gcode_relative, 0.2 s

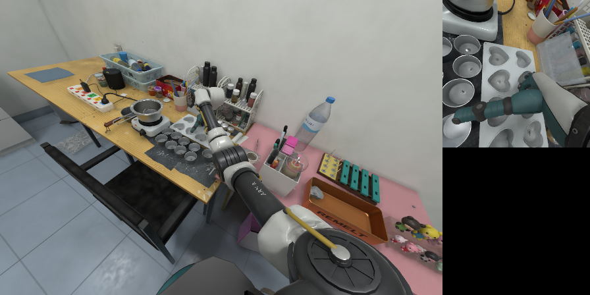R 677 -402 26, -26 11 -96, 95 -17 -28, 96, tips 95 -23 82, 20 42 63, 4 136 116, -13 115 119, -21 37 55. Base. Head -38 36. Camera 169 -58 543, 49 -49 -72, -60 -79 13

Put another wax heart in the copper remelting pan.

G91 G1 X3.1 Y-0.1 Z-2.7 A0.0 B0.0 C0.0 S95.6
